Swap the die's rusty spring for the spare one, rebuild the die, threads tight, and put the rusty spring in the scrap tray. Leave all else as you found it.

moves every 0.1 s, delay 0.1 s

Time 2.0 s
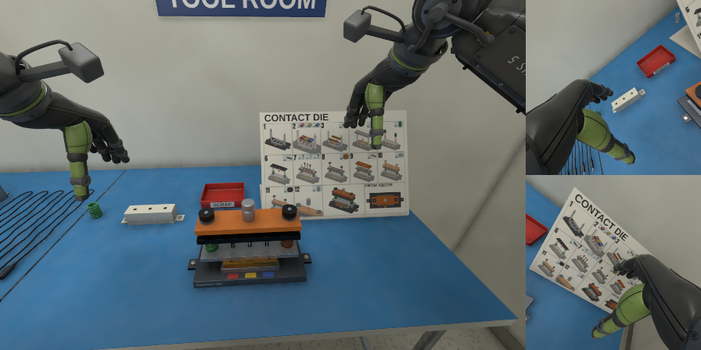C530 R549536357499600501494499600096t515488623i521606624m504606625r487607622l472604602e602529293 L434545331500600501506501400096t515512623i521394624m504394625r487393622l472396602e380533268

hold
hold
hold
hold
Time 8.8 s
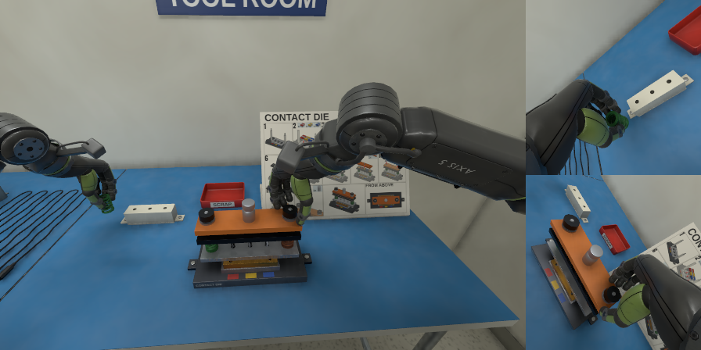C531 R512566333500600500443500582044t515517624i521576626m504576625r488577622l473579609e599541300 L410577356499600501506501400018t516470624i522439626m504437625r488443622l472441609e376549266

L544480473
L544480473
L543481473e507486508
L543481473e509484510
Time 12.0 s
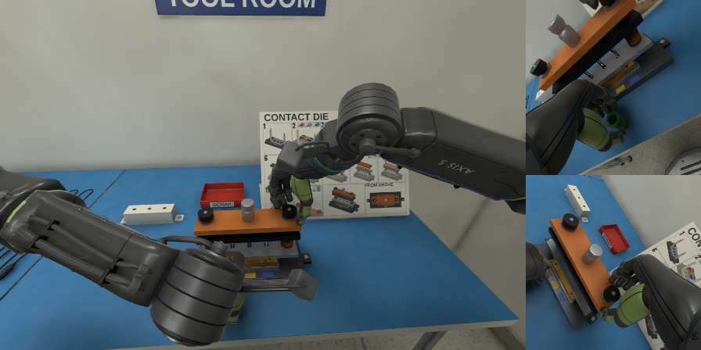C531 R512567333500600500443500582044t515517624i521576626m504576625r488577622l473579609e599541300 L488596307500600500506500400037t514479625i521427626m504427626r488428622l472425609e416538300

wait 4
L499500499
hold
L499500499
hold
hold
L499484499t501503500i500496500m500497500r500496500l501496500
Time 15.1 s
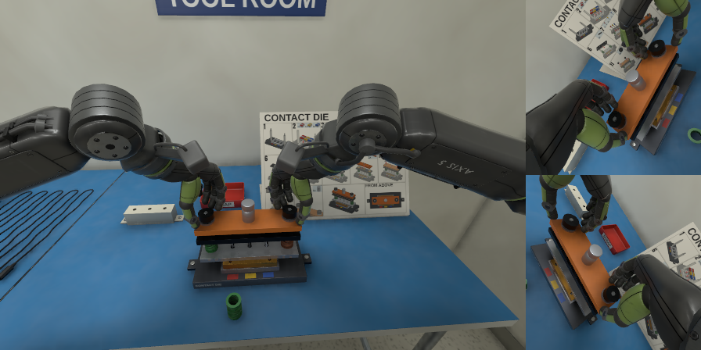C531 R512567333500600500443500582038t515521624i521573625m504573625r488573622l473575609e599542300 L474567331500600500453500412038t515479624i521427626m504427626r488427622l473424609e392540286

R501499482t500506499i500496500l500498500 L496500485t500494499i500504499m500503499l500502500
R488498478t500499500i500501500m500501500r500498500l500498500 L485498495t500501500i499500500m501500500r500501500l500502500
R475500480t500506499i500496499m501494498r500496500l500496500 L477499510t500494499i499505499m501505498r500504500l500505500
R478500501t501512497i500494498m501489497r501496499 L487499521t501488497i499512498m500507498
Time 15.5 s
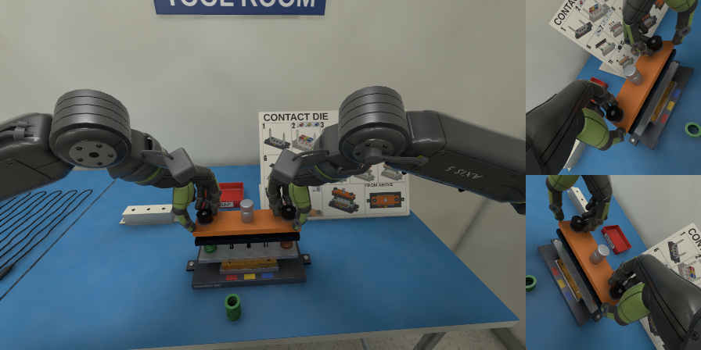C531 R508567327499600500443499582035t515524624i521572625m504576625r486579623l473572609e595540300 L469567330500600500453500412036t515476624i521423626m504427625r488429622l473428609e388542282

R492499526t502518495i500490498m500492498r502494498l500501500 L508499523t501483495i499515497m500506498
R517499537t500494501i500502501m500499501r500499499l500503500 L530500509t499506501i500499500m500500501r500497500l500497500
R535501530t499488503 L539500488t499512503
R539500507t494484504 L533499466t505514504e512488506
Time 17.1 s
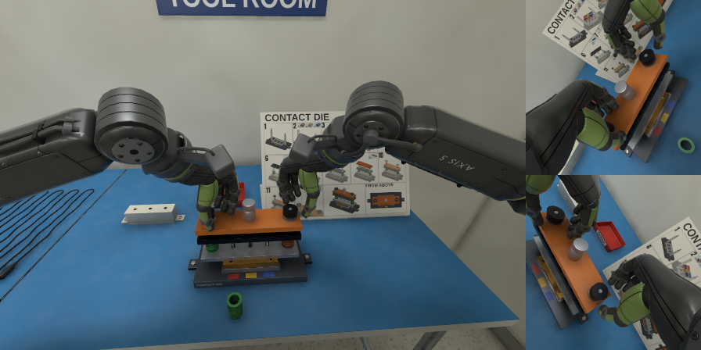C531 R518567337499600500443500582035t516521624i521571626m504571625r487572621l472574609e603543297 L481567326500600500453500412035t515479625i521429625m504429626r488428622l473427609e396538289

R478498470t499501500 L468499502t500499500
R463499471t499500500 L460500516
R460499475i502487499 L462500519m499501499r499507499
R474499499i501491499m502490498 L483499522m499506498r500502499
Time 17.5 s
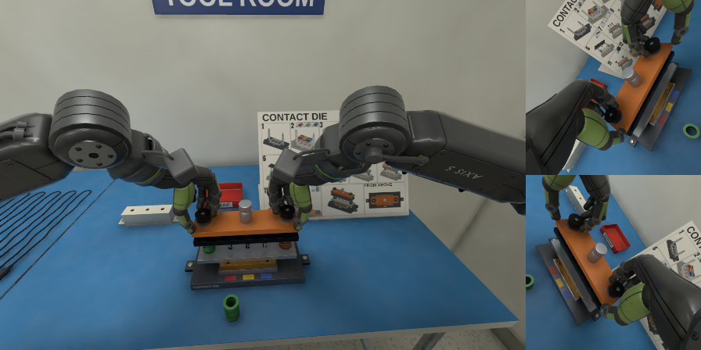C531 R509567328500600501444499583039t515522624i521574626m503579627r486576622l473574609e598541298 L470567329500600500452500412038t515478625i522424626m505426626r488427622l473427609e389541283

R494499525i500498500m501495499 L509499523
R519500537i500501500m500499500 L531499510
R535501530 L539500489r500499500
R537499507 L531498468e512488506
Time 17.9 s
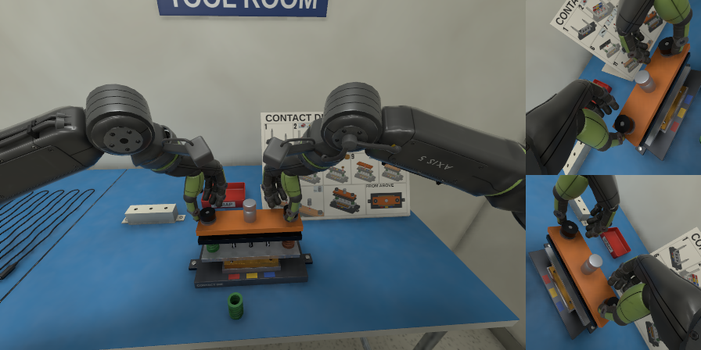C531 R510567337500600499442501582039t524517625i521570626m504571625r487572621l473574609e596542302 L476567336500600499453499412040t507484625i521429625m504429625r488429621l473427609e395542288

R529499487t493509499 L515498462t509491500e500489496
R502499473t497504499 L489499479t503497499
R477497470t499501500e489488505 L469499502t501499500
R462498471 L459500516
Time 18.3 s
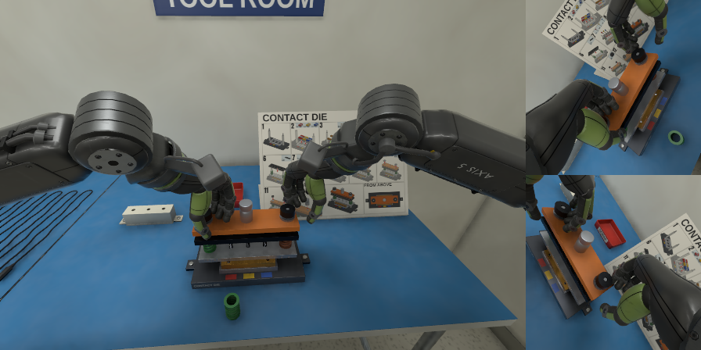C531 R515567332499600501444499583039t515523624i519583626m504571626r488572621l473574609e600542297 L476567326500600500452500412034t516477624i521429625m504428625r488422622l473427609e391540285

R460499475i503487499 L461500519t499501500m500501500r499507499
R474499498i501491499m502490498 L483499522r500502500
R494499525i500498500 L510498523i499506499
R519500538i500501500 L532499510
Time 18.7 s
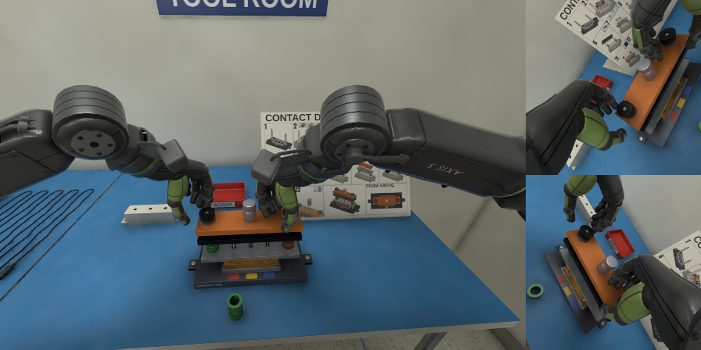C530 R507566332500600500443500582033t515522625i521569625m504571625r487572621l473574609e595540303 L471567336501600500453500412034t515478624i521429625m504429625r487428621l473427609e393542286

R535501531 L539500489
R537499507i500501500 L530499468i500499500e512489506
R529498487t493509499m500501500 L515498462t509491500e499490496
R502499472t497504499 L489499479t503496500
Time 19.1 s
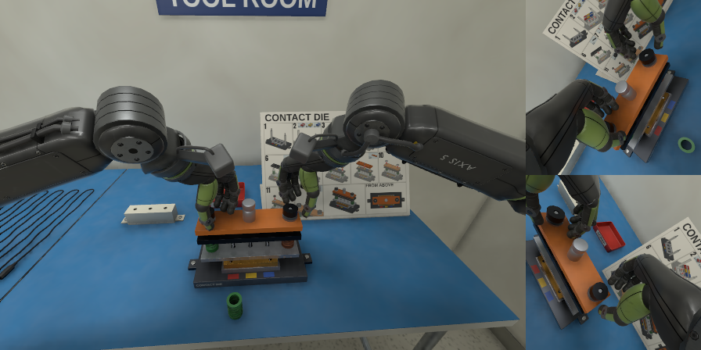C531 R518567338500600500443500582036t516520625i521571625m504571625r488572621l473574609e601543299 L481567328500600500453500412036t514480624i521429625m504429625r488428622l473427609e397539290

R477498470t499501500 L469499502t500499500
R462499471t499500500 L459500516t499500500
R460499475i502487499 L461500520r499507499
R474499499i500491499m502489498e481493510 L483499522m499506499r500502500
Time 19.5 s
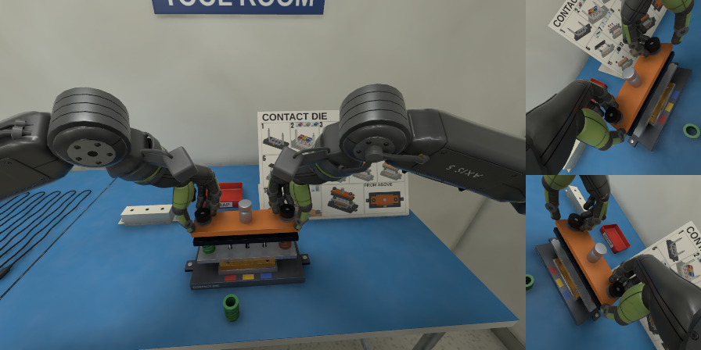C531 R508566327500600500443500582037t515522624i521572625m503575626r486578622l473574609e596540300 L468567330500600500452500412037t515477624i522423626m504428625r488428622l473427609e388542282

R493499525i500498500 L510499523i499506500
R519499537i500501500m500499500 L532499509
R535501531 L539500489i500501500
R537499507 L530499468m500499500e510488505
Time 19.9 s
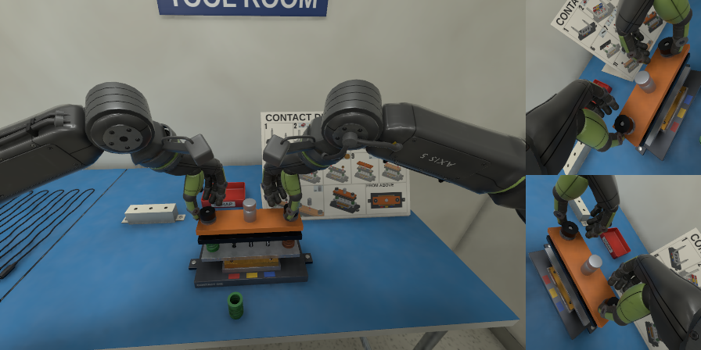C531 R510566337500600499442500582038t524517625i521570625m504571625r488572621l473574609e596540302 L476567335500600500453500412040t507484624i521429626m504429625r488429622l473427609e395542288

R529499486t490509499 L515498462t509491500
R502499473 L489498479t503497500
R477498471 L469499502t500499500
R462499471 L459500517
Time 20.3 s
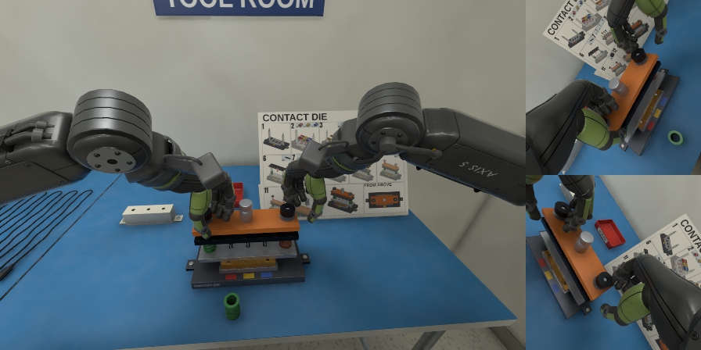C531 R515566332499600501444499583040t515522624i519583626m504571625r488572621l473574609e600541297 L476567326500600500452500412034t516477624i521429625m504427625r488422623l473427609e391540285

R460499475i503487499 L461500520m500501500
R474499498i501492499m502490498 L483499522m500506499
R494499525i500498500 L510499523i499506499
R519500538i500501500 L532499509i500501500
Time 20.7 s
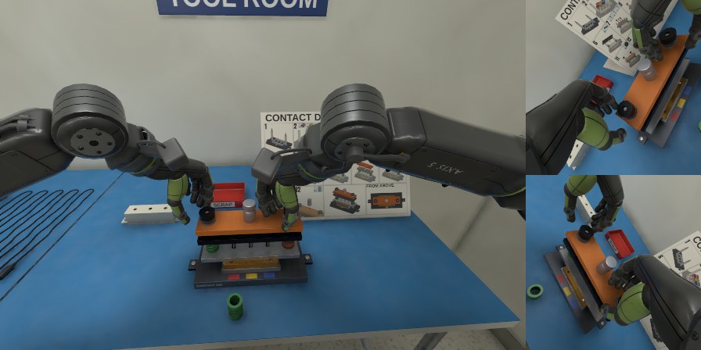C531 R506566330500600500443500582033t515523624i521570625m504571625r487572621l473574609e595539302 L469567335501600500453500412034t515477624i521429625m504429625r488428622l473427609e390543284

R533501533m500501500 L539500492e522489516
R526499518t496502500m500501500 L527499488
R514499509t490510499 L513499495t510490500
Rt496508499
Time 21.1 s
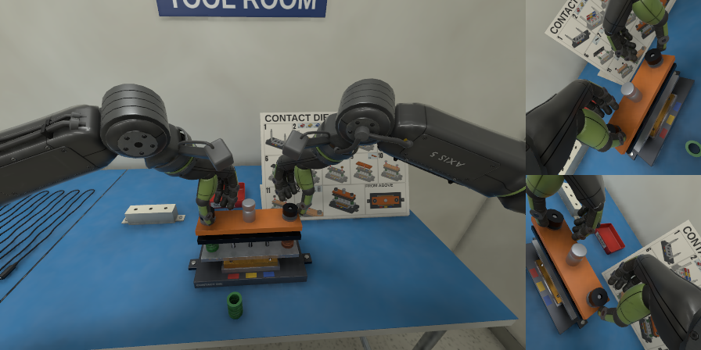C531 R515566341500600500443500582036t515521625i521571625m504572625r488572621l473574609e598543300 L480567333500600500453500412035t514478625i521429626m504429625r488428622l473427609e397540291

Rt499502499 Lt501499500
Rt500499500
Rt501499500 Lt499501500
R499498498 L500498498
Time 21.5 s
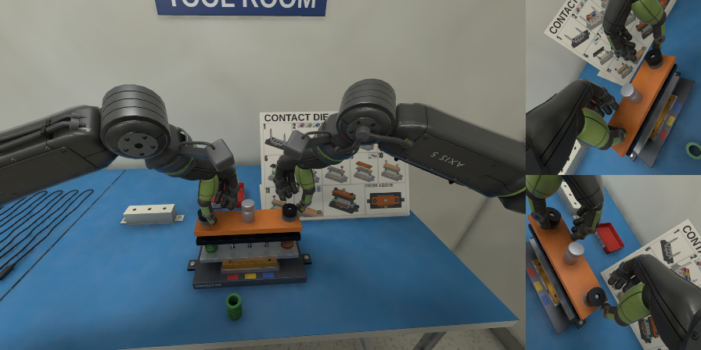C531 R515566341500600500443500582034t515523624i521571625m504572625r488572621l473574609e599543300 L480567333500600500453500412033t516477625i521429626m504429625r488428622l473427609e398540290

R498498498 L500498498
R498498498
hold
hold
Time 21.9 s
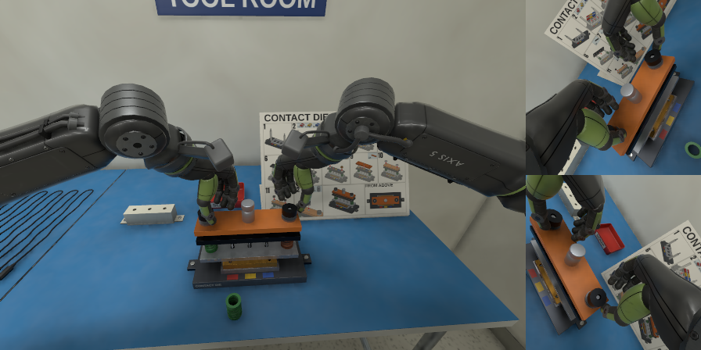C531 R514566341500600500443500582034t515523624i521571625m504572625r488572621l473574609e599543300 L480567333500600500453500412034t515478625i521429626m504429625r488428622l473427609e398539290

R511499487 L503499479
R517499475 L502498464
R502498470 L488498478
R479498471 L471499502
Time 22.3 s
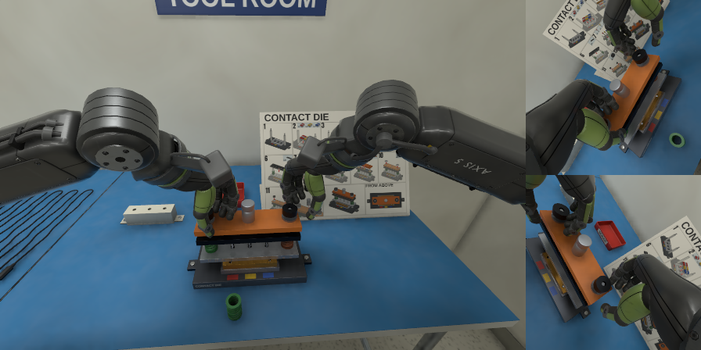C531 R518566333500600501444499583038t515523624i520579626m504572625r488572621l473574609e602543297 L479566324500600501452501412034t515478624i521429626m504429625r488423623l473427609e394539288

R463500472i501492499e476486513 L461500517
R460500475i501484499 L461500520m499502500r499509499
R474500498m502489498 L482500522m499508499
R494499526i500499500m501495499r502493499 L509500523i498507499m500502500r500500499
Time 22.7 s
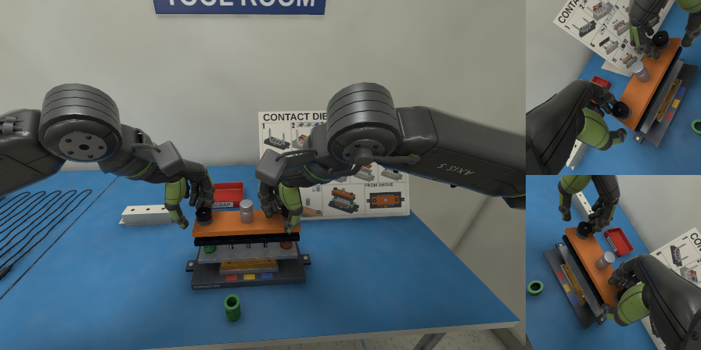C531 R506566327500600501443500582033t515523624i521569625m504572625r487574621l473574609e595538302 L468566333501600500453500412035t515478624i522427626m504429626r487429622l473427609e390543283

R519500539m500499500r500498500 L532500510r500499500e524491520
R535501531i500503500 L540500490m500499500
R537500506 L531498468
R529500487t493507500 L515498462t506492500i501499500
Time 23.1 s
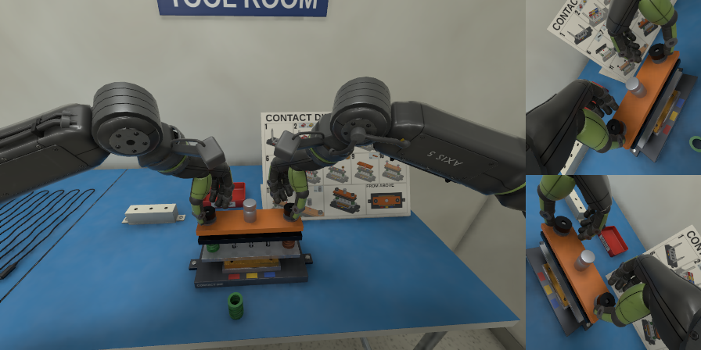C531 R514566339500600500443500582040t522516625i521571625m504571625r487572621l473574609e598541301 L480566332500600500452500412038t512482625i520429625m504429626r487428622l473427609e397540289

R502499473t496504500 L489499480t502497500
R477498470t498501500 L468499502t500499500
R462499471t498500500i501494500 L459500516
R460499475i502485500 L461500519r499508499
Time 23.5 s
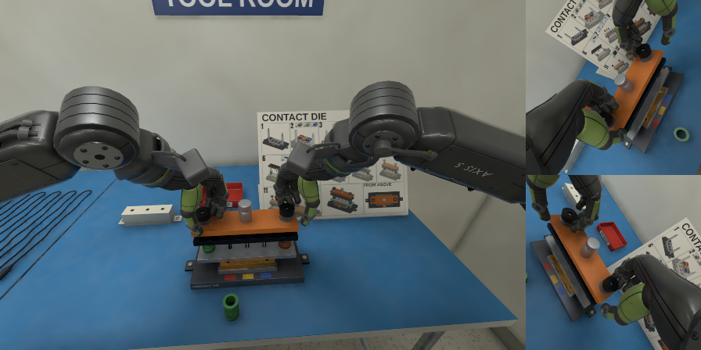C531 R513566330499600501444499583042t515523624i520582626m501578626r487572621l473574609e600541297 L474566326500600500452500412037t515477625i521428625m505423627r488424622l473427609e391540285

R474499498m502489498 L483500522i499502500m499507498
R495500526i500499500m501496499e493502505 L509499524i498508499r500501500e517496515
R520500538m501499500 L532499510i499503500
R535500531i500502500 L539499489r500499500
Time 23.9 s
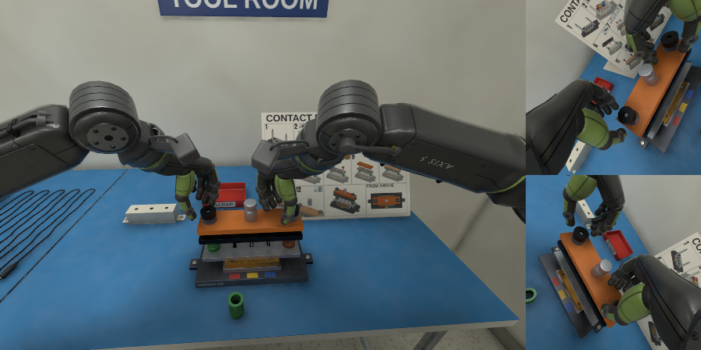C531 R507566334501600500443500582033t515522624i521570626m504571625r487572621l473574609e594539303 L472566336500600500453500412033t515477625i521429625m504429625r487429622l473427609e392542286

R536499506 L530499468i500499500
R527499485t494510499m500501500 L514499462t507492500
R501499472t499503499 L489499479
R477498471t500501500 L469498502t501500500
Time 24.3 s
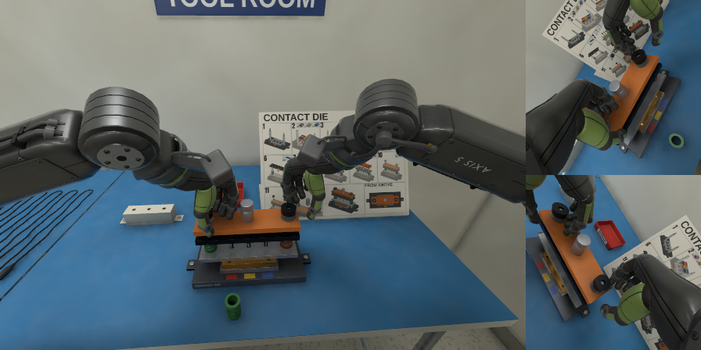C531 R518566334499600500443500582035t515522624i521572626m504571625r487572621l473574609e602542297 L480566324500600500452500412034t515478625i521429625m504429625r487427622l473427609e396539289

R462499471 L460499516r500504499
R462500475i501485498 L461500520t499501500r499508499
R476500499i500494499m501489498 L483500523i500503500e499503500
R495500527i500499500r502493499 L510499523i500507499e516495514
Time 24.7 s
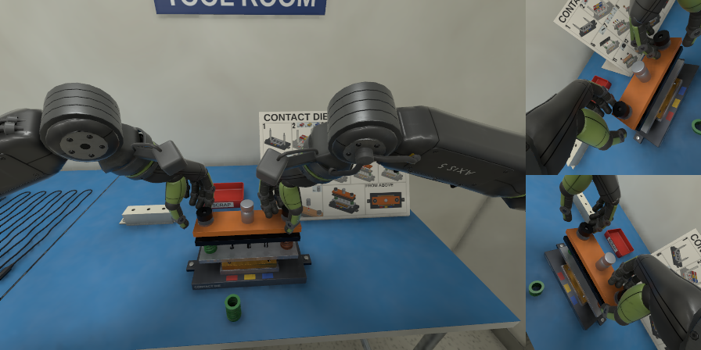C531 R506565327500600501443500582034t515522625i521570625m504572625r487573622l473574609e595538302 L468566333501600500453500412035t515478625i521427625m504429625r487429622l473427609e390543284

R519500538m500499500r501498500 L532499509i500502500
R535500530 L539500489r500499500
R536499506i500501500 L529499468
R526499486t494509499r500501500 L513499462t504492499
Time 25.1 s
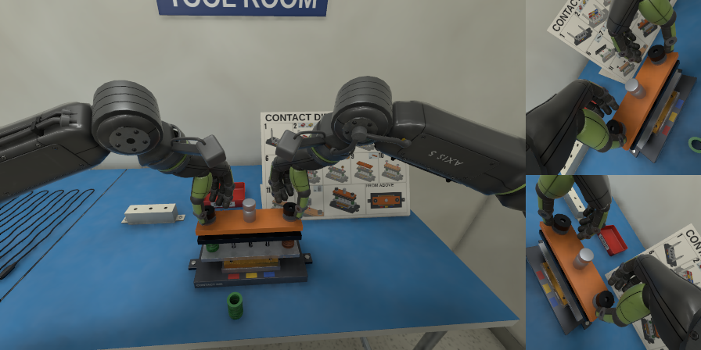C531 R515565339500600500443500582038t517518625i521571625m504571625r488571622l473574609e598541301 L480566332500600500453500412038t513482625i521429625m504429625r487428622l473427609e397540289

R500498472e507494493 L488498479t501497499
R477498470t500501500 L469498502t501499500
R463499471 L460500516r500504499
R463500476i501486499 L462501519m500503500r501508499
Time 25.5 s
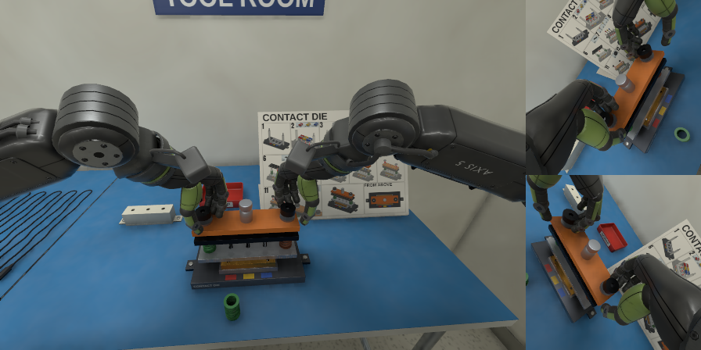C531 R511565328499600501444499583040t515523625i521575626m503581627r487575622l473574609e598539298 L472565327501600500452501412038t515477624i522425626m504423626r487426622l473427609e389541283

R476500499i500495499m501489498 L484501522m500507499
R494499525i500499500r500493499 L509500524i499507499m500502500
R510500531m500499500r500498500 L523500514i500502500m500501500e519494516
R517501519m500501501 L522500498i501500500m500499500r500499500
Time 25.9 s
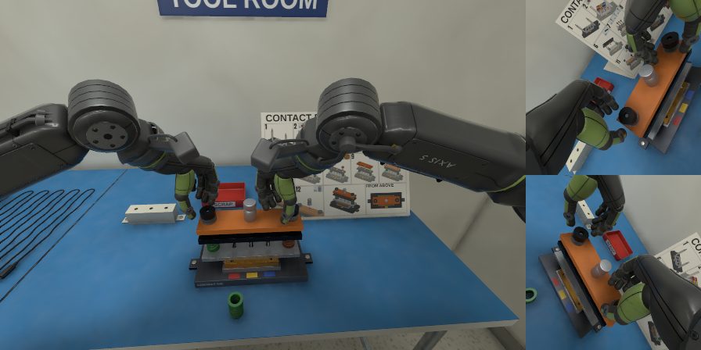C531 R506565334500600500443500582033t515523625i521570625m504570625r488572621l473574609e594539303 L472566337500600500453500412033t515478625i521429625m504429625r488429621l473427609e392543286

R516498500i500501500m500501500 L510498485i500499500
R513497490 L500498482
R508498491t495503499 L497498490t503495499
Rt499501499 Lt500499500
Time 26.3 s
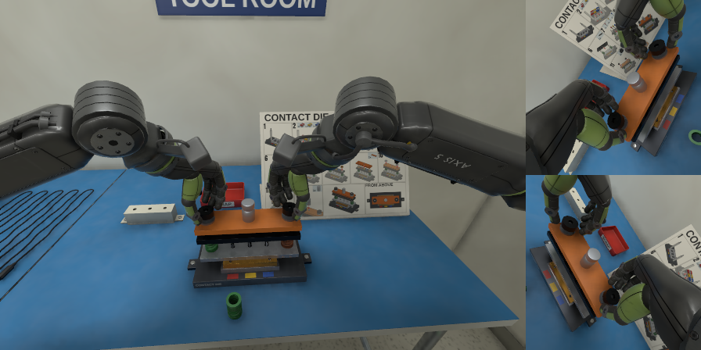C531 R512565334500600500443500582034t515522625i521571625m504571625r488572622l473574609e598541300 L474566331500600500453500412034t515478625i521428625m504428625r488428622l473427609e393541287

L499499499
Rt501505500i500495500m500496500r500495500l500495500 Lt499496500i500505500m500505500r500505500l500504500
Rt501504500 Lt500495500
Ri500495500m500496500r500495500 Lt500494500i500505500m500505500r500505500l500504500
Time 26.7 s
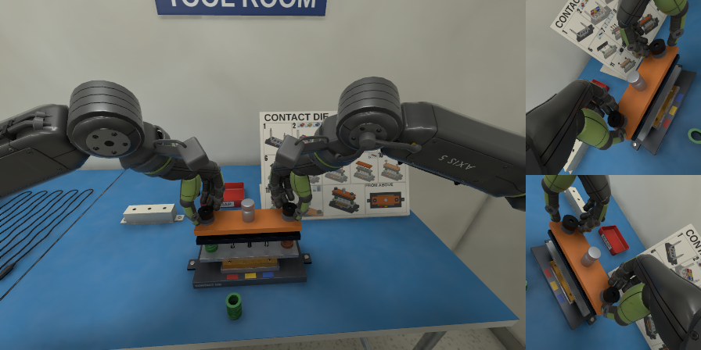C531 R512565333500600500443500582030t515525624i521569625m504569625r488569622l472572609e598540300 L474566331500600500453500412030t515476625i521431625m504431625r488430622l473428610e393541286

Rt500503500i500495500m500501500r500495500l500495500 Lt500495500i500505500m500505500r500505500l500505500
Rt500503500i501500500m500501500r500495500l500495500 Lt500500499i500501500m500505500r500505500l500505500
Rt500503500r500495500l500495500 Lt500496498i500503499m500501499r500505500l500505500
Ri500497499m500498500r500498500 Lt501488497i500506498m500502499
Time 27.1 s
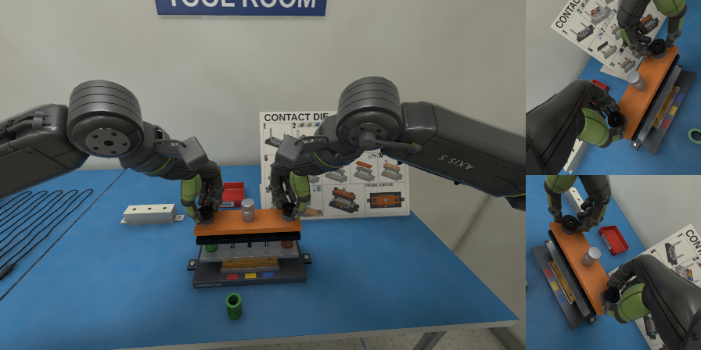C531 R512565333500600500443500582025t515528624i521566626m504569625r488563622l472565609e598540300 L474566331500600500453500412025t515473624i521433626m504434626r488437622l473434610e393541286

Rt501507498i499494498m500497499 Lt502481495i500510497m500503498
R500499499500498500500i499494499 L500499499500498500500m500504498
R500498499500492500500t501509497i499494499m500497499 L500498499500492500500i499511497m500505498l500501500
R500497499500485500500t501510497m500497499 L501497499500485500500
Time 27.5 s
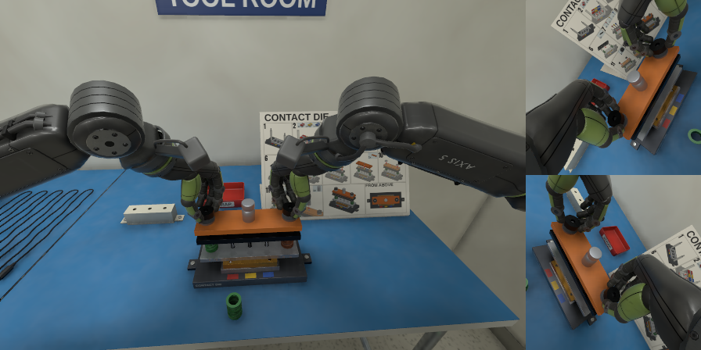C531 R512565333500600500439500579022t515530624i521565625m504568625r488562622l472564609e599541300 L474566331500600500457500410022t515470624i521433625m504434625r488439622l473437610e393540287

R501497498500481500500t501510497i500493498 L501496499500481501500
R501497498500480500500t500511497i500491498m500495499r500499500l500499500 L500496500500480501500t501483495i500512497
R500497499500480500500 L500497500501480500500
R500497499500482501500t501512497 L500497500501482500500
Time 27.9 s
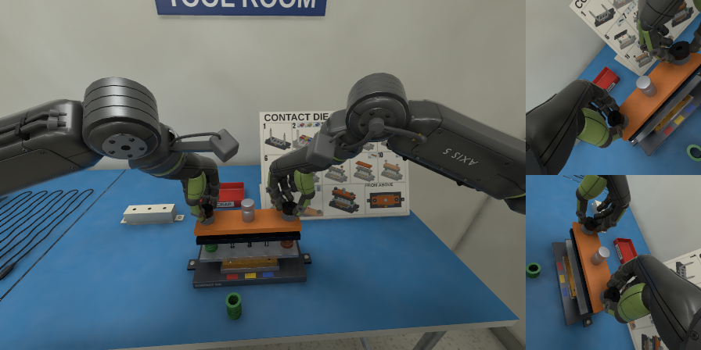C531 R512564333500600500418500558021t515530623i521564625m504568625r488561622l472563609e600545300 L474565331500600500485500401022t515470624i521433626m503434625r488439622l473437609e397536289

R500497499500489501500t502514496i499491497m500494498r500499500l500499500e502501499 L500497499500489500500t502482494m501506498
R500498499 L500498499
Rt502515496i499490497r500499500
Rt502516495i500490497
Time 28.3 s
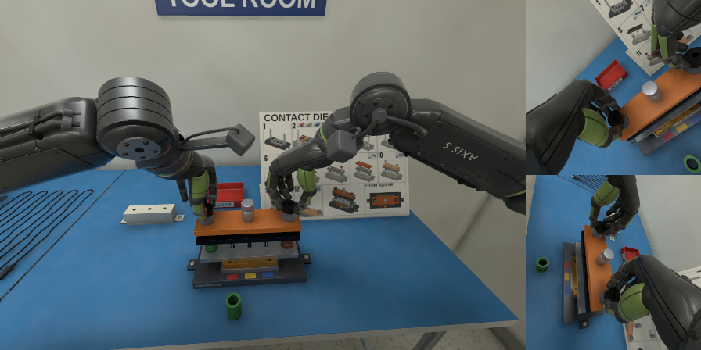C531 R512564333499600500413499550020t515530623i521564625m504567625r488560622l472562609e600545299 L474564331500600500495500400021t515470624i522433626m504434625r488439622l473437609e399534290

Rt502518495i500489497m501493498
hold
R501499500l500499500 L500499500
R501500501m500493498 L501499500
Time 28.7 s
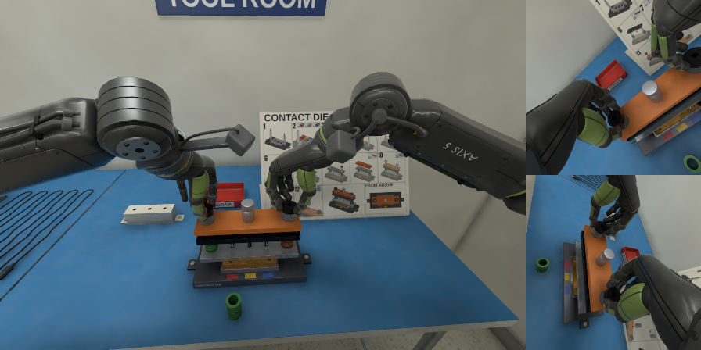C531 R512564333500600500413500550020t515531624i522564625m504568625r488560622l472562609e600545300 L474564331500600500495500400021t515470624i522433626m504434625r488439622l473437609e399534290

L501499500
hold
hold
R500493500 L500493500
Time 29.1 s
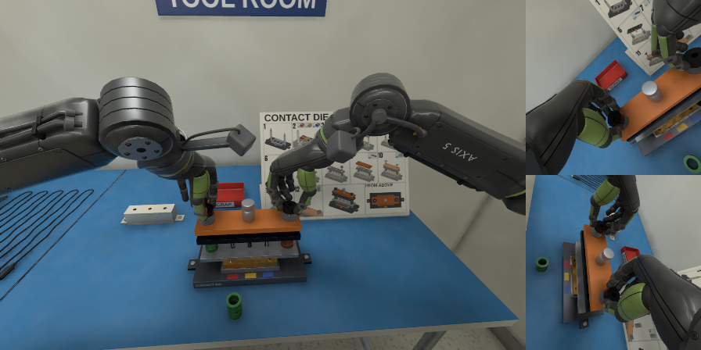C531 R512564334500600500413500550020t515531624i522564625m504567625r488560622l472561609e600545300 L474564332500600500495500400021t515470624i522434626m504434625r488439622l473437609e400534290

R503487500 L498487500t503482494i499512496
R517488503500504500500 L484488500500504500500e486498488
R531496505500509500500 L468496499500509500500
R539509505500513500500 L459509499500513500500
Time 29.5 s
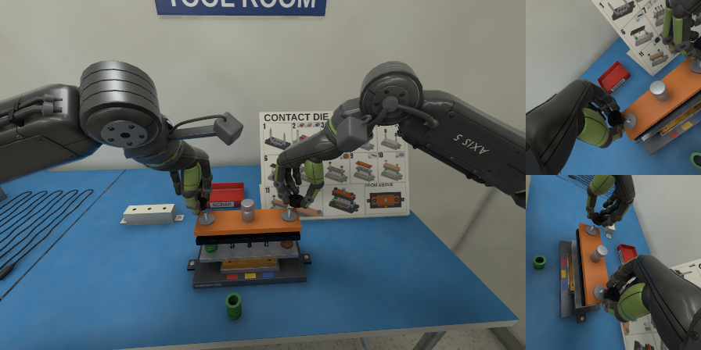C531 R517561335499600500416500553020t515531624i522564625m504567626r488560622l472561609e601544298 L469561332500600500491500400021t515470624i521433625m504435625r488439622l473437609e397533288

R540524506500514499500 L458523501500515500500
R532538506500515499500 L465537502500515500500
R523546504500515500500 L475546502500514500500
R519549503500514500500 L480550501500514500500e480526476
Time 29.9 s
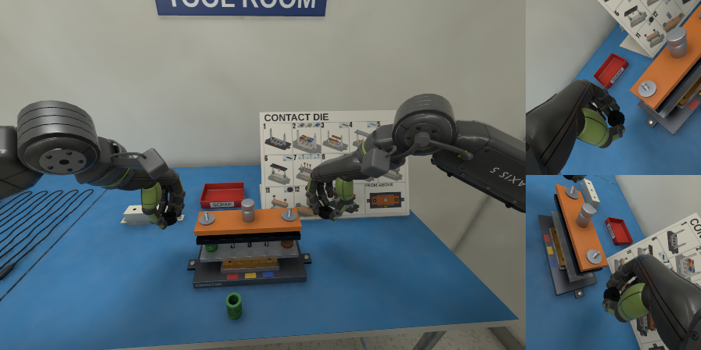C531 R534576338500600500431500572020t515531624i522564625m504567626r488560622l472561609e615552287 L452576333500600499467499406021t515470624i521433625m504435625r488439622l473437609e380549274

R517547503500513500500 L483548500501513500500
R512539501500509500500 L488540500501510500500
R507532500501505500500 L493532500500506500500
R503526500 L496526500
